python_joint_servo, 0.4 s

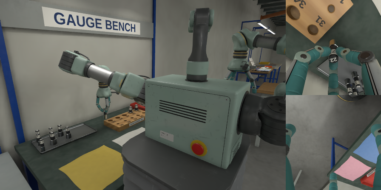R joints 116 15 -87 89 -108 124 124, 453 -21 1181, 0 0 -100, 0 100 0, 142, tips 0 -82 147, 71 41 147, -71 41 147. L joints 55 126 -74 107 130 -84 81, 134 643 996, 0 0 -100, -26 -97 0, 12, tips 0 14 146, 12 -7 146, -13 -7 146. Torso joints 374. Base. Camera -482 -213 1372, 73 63 -26, 65 -76 0
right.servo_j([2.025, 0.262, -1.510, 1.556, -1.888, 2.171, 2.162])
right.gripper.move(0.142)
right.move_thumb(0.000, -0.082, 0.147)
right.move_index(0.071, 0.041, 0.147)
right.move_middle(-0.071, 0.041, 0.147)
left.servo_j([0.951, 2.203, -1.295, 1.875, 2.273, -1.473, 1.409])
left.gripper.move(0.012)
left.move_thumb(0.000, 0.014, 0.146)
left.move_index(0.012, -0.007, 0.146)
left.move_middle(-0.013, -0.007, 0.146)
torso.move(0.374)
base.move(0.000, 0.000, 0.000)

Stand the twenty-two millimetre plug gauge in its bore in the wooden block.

right.servo_j([2.024, 0.263, -1.509, 1.559, -1.888, 2.171, 2.164])
left.servo_j([0.762, 1.965, -0.979, 1.841, 2.270, -1.579, 1.711])
left.gripper.move(0.000)
left.move_thumb(0.000, 0.003, 0.140)
left.move_index(-0.004, 0.003, 0.137)
left.move_middle(0.001, 0.001, 0.138)
